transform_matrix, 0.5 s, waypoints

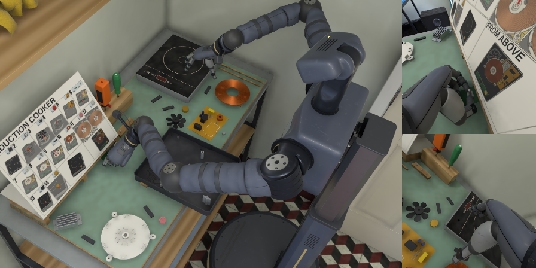R 548 -224 1023, 0 0 -100, 99 14 0, 96, tips 15 -12 123, 21 106 124, 4 106 125, -13 107 122, -28 104 102. L 693 208 838, 47 -8 -88, 1 -100 10, 3, tips 18 -33 107, 18 -58 108, 6 -45 63, -10 -43 56, -22 -42 50. Base. Camera 23 934 2253, 24 -57 -79, -87 -48 8
right matrix: -0.142 0.990 -0.001 0.548 0.990 0.142 -0.002 -0.224 -0.002 -0.002 -1.000 1.023; gripper: 0.096; thumb: 0.015 -0.012 0.123; index: 0.021 0.106 0.124; middle: 0.004 0.106 0.125; ring: -0.013 0.107 0.122; little: -0.028 0.104 0.102
left matrix: 0.881 0.013 0.472 0.693 0.058 -0.995 -0.080 0.208 0.469 0.098 -0.878 0.838; gripper: 0.003; thumb: 0.018 -0.033 0.107; index: 0.018 -0.058 0.108; middle: 0.006 -0.045 0.063; ring: -0.010 -0.043 0.056; little: -0.022 -0.042 0.050
base: 0.000 0.000 0.000

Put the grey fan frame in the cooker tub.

right matrix: -0.142 0.990 -0.002 0.548 0.990 0.142 -0.002 -0.223 -0.001 -0.002 -1.000 1.023
left matrix: 0.885 0.018 0.466 0.691 0.015 -1.000 0.010 0.209 0.466 -0.001 -0.885 0.834; gripper: 0.004; thumb: 0.019 -0.031 0.107; index: 0.018 -0.059 0.108; ring: -0.011 -0.042 0.056
